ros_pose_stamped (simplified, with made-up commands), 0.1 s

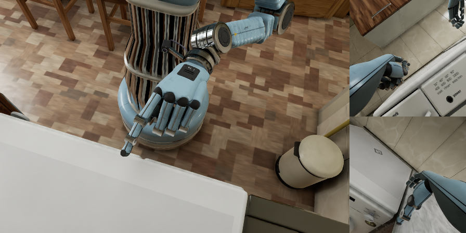R 545 -245 937, 0 0 -100, 100 0 0, 108, tips 16 23 126, 25 155 127, 7 155 127, -11 156 122, -28 156 103. L 491 124 875, 65 -10 -75, -74 12 -66, 0, tips 34 -119 86, 32 -167 127, 6 -62 69, -10 -58 62, -22 -57 57. Camera 663 193 1316, -45 -8 -89, -29 96 5
right_pose: {position: {x: 0.5454, y: -0.2452, z: 0.9373}, orientation: {x: -0.707, y: -0.707, z: 0.001, w: 0.001}}
right_gripper: {position: 0.1080}
right_thumb: {thumb_x: 0.0161, thumb_y: 0.0228, thumb_z: 0.1263}
right_index: {index_x: 0.0249, index_y: 0.1553, index_z: 0.1273}
right_middle: {middle_x: 0.0065, middle_y: 0.1551, middle_z: 0.1273}
right_ring: {ring_x: -0.0114, ring_y: 0.1558, ring_z: 0.1225}
right_little: {little_x: -0.0280, little_y: 0.1559, little_z: 0.1030}
left_pose: {position: {x: 0.4911, y: 0.1243, z: 0.8747}, orientation: {x: -0.608, y: 0.711, z: -0.268, w: 0.231}}
left_gripper: {position: 0.0000}
left_thumb: {thumb_x: 0.0341, thumb_y: -0.1191, thumb_z: 0.0859}
left_index: {index_x: 0.0319, index_y: -0.1666, index_z: 0.1273}
left_middle: {middle_x: 0.0061, middle_y: -0.0623, middle_z: 0.0687}
left_ring: {ring_x: -0.0095, ring_y: -0.0584, ring_z: 0.0622}
left_little: {little_x: -0.0217, little_y: -0.0571, little_z: 0.0573}

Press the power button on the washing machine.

right_pose: {position: {x: 0.5455, y: -0.2454, z: 0.9372}, orientation: {x: -0.707, y: -0.707, z: 0.001, w: 0.000}}
left_pose: {position: {x: 0.4474, y: 0.1146, z: 0.8452}, orientation: {x: -0.581, y: 0.719, z: -0.297, w: 0.239}}
left_thumb: {thumb_x: 0.0340, thumb_y: -0.1190, thumb_z: 0.0860}
left_index: {index_x: 0.0320, index_y: -0.1664, index_z: 0.1274}
left_middle: {middle_x: 0.0060, middle_y: -0.0625, middle_z: 0.0690}
left_ring: {ring_x: -0.0098, ring_y: -0.0584, ring_z: 0.0623}
left_little: {little_x: -0.0207, little_y: -0.0571, little_z: 0.0574}
